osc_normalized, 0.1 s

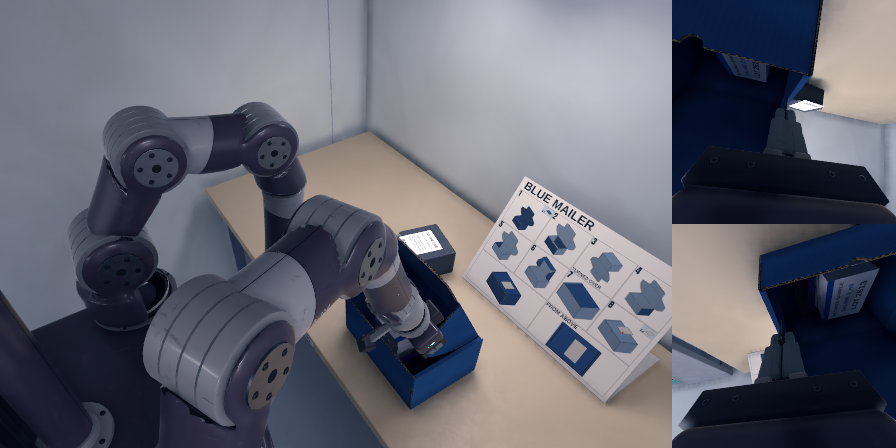R 499 -33 179, 47 0 -89, 6 100 3, 6. L 489 183 169, 79 0 -61, -3 100 -3, 2. Base. Camera 77 -409 951, 38 65 -66, 85 -53 -3

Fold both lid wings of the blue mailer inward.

[-0.002, 0.000, -0.001, 0.000, 0.000, 0.000, 0.02, 0.000, -0.001, 0.000, 0.019, -0.002, 0.010, 1.00, 0.000, 0.000, 0.000]
